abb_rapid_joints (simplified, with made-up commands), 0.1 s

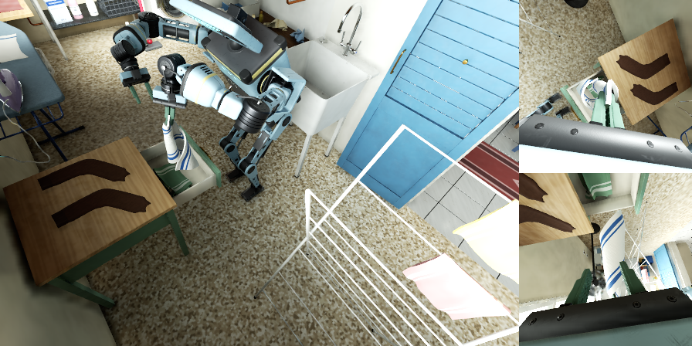R joints 129 46 -92 97 129 -55 -50, 547 -89 1044, 6 76 -64, -100 1 -8, 51. L joints 140 31 -85 95 91 -103 -66, 549 156 1107, 29 11 -95, 75 -64 16, 3. Torso joints 379. Base. Camera 796 889 1806, -43 -40 -81, -77 63 10
T_ROB_R: MoveAbsJ [128.6,45.5,-91.6,96.7,129.4,-54.5,-49.8], v10, fine, tool0;
T_ROB_R: g_MoveTo 50.7;
T_ROB_L: MoveAbsJ [140.3,30.7,-84.9,94.9,91.5,-102.5,-66.0], v10, fine, tool0;
T_ROB_L: g_MoveTo 3.2;
Set_torso [378.5];
Set_base [0.0,0.0,0.0];

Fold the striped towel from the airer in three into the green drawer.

T_ROB_L: MoveAbsJ [141.4,31.1,-87.4,98.0,87.3,-102.9,-71.5], v150, fine, tool0;
T_ROB_L: g_MoveTo 0.0;
Set_base [0.0,0.1,0.0];
